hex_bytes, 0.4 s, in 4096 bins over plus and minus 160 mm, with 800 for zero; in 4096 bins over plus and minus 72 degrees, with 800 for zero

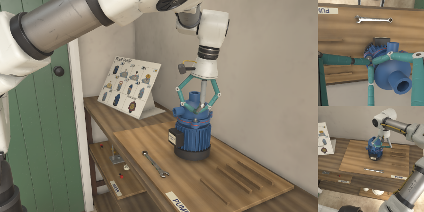R 116 292 755, -12 99 12, 6 -12 99, 8, tips 0 -10 166, 9 5 167, -10 6 167. Camera 460, 0 31 95, 100 -1 0

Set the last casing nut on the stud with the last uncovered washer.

7F27E888A7FF7F57FEFFF8008008007F47F67F680C7FA7F6
